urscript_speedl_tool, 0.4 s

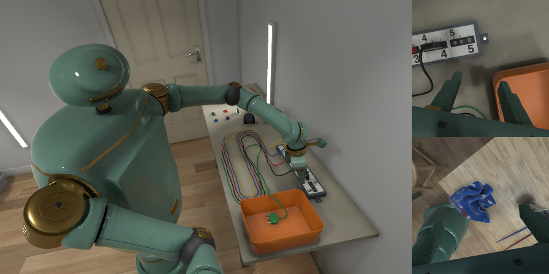R -62 632 22, 0 100 0, -24 0 -97, 110. L 279 692 629, 21 98 -4, -26 2 -96, 54. Base. Camera 839, -8 59 80, 99 14 0

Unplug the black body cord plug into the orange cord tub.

speedl(in_tool([0.000, 0.000, 0.000, 0.00, 0.00, 0.00]), a=5) # right
rq_move(0) # right
speedl(in_tool([0.053, -0.217, 0.037, 0.15, 0.06, -0.66]), a=5) # left
rq_move(130) # left
set_base([0.000, 0.000, 0.000])
